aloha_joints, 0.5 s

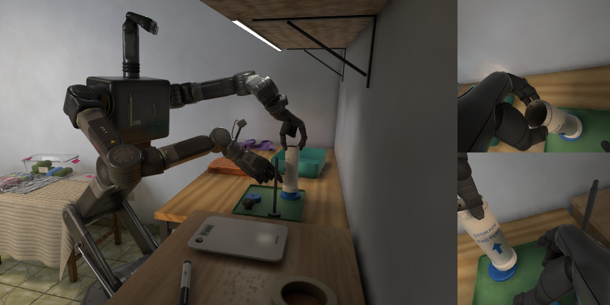R joints 64 12 -69 88 -157 59 -78, 579 116 98, 14 67 -73, 98 -21 -1, 58, tips 15 -3 124, 15 96 126, 6 44 74, -10 40 66, -22 39 59. L joints 107 25 -102 76 66 -94 102, 623 199 196, 1 0 -100, -61 -79 0, 39, tips 16 -21 124, 24 -75 125, 6 -74 125, -10 -43 56, -22 -42 51. Torso joints 248. Base. Camera 1055 -819 437, -55 80 -24, 82 57 1
[1.873, 0.431, -1.786, 1.325, 1.159, -1.640, 1.786, 0.40, 0.016, -0.021, 0.124, 0.024, -0.075, 0.125, 0.006, -0.074, 0.125, -0.010, -0.043, 0.056, -0.022, -0.042, 0.051, 1.112, 0.212, -1.207, 1.544, -2.733, 1.023, -1.358, 0.60, 0.015, -0.003, 0.124, 0.015, 0.096, 0.126, 0.006, 0.044, 0.074, -0.010, 0.040, 0.066, -0.022, 0.039, 0.059, 0.248, 0.000, 0.000, 0.000]

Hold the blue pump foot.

[1.862, 0.426, -1.791, 1.299, 1.163, -1.656, 1.813, 0.24, 0.017, -0.042, 0.119, 0.022, -0.063, 0.123, 0.006, -0.064, 0.122, -0.011, -0.043, 0.056, -0.021, -0.041, 0.052, 1.120, 0.066, -1.275, 1.240, -2.772, 0.839, -1.345, 0.59, 0.015, -0.003, 0.125, 0.015, 0.096, 0.126, 0.006, 0.044, 0.074, -0.010, 0.040, 0.065, -0.021, 0.040, 0.059, 0.248, 0.000, 0.000, 0.000]
